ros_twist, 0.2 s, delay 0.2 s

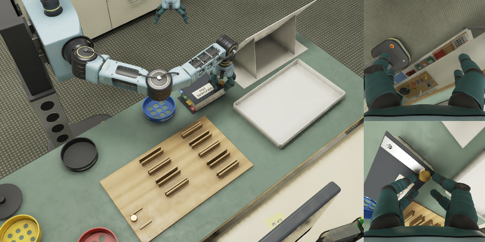R 568 -397 83, 0 1 -100, 75 -66 -1, 28, tips 18 -22 131, 19 23 131, -19 20 130, -19 -21 131. L 570 49 107, 0 1 -100, 88 -48 0, 112, tips 19 72 127, 19 -72 127, -19 -72 127, -19 73 127. Base. Camera -91 -1235 1297, 28 51 -81, 87 -49 0

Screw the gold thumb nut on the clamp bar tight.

right_twist: {linear: {x: 0.000, y: 0.000, z: 0.000}, angular: {x: 0.00, y: 0.00, z: 0.05}}
right_gripper: {position: 0.016}
right_thumb: {thumb_x: 0.000, thumb_y: 0.008, thumb_z: -0.002}
right_index: {index_x: 0.000, index_y: -0.011, index_z: -0.001}
right_middle: {middle_x: 0.000, middle_y: -0.003, middle_z: -0.001}
right_ring: {ring_x: 0.000, ring_y: 0.002, ring_z: -0.001}
left_twist: {linear: {x: 0.000, y: 0.000, z: 0.000}, angular: {x: 0.00, y: 0.00, z: 0.00}}
left_gripper: {position: 0.112}
left_thumb: {thumb_x: 0.000, thumb_y: 0.000, thumb_z: 0.000}
left_index: {index_x: 0.000, index_y: 0.000, index_z: 0.000}
left_middle: {middle_x: 0.000, middle_y: 0.000, middle_z: 0.000}
left_ring: {ring_x: 0.000, ring_y: 0.000, ring_z: 0.000}
cmd_vel: {linear: {x: 0.000, y: 0.000}, angular: {z: 0.00}}
